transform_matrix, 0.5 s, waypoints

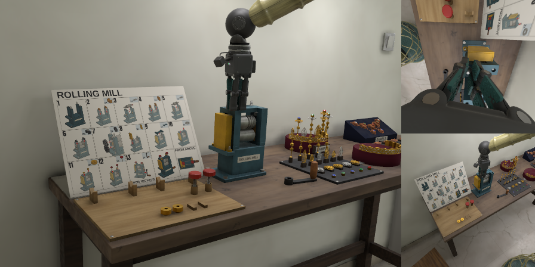R 741 -422 224, 0 0 -100, 67 -74 0, 11. Base. Camera 369 740 400, 37 -90 -22, -92 -39 4
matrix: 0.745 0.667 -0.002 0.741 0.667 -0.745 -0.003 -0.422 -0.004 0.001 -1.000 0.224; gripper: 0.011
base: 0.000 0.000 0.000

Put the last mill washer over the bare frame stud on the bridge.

gripper: 0.026
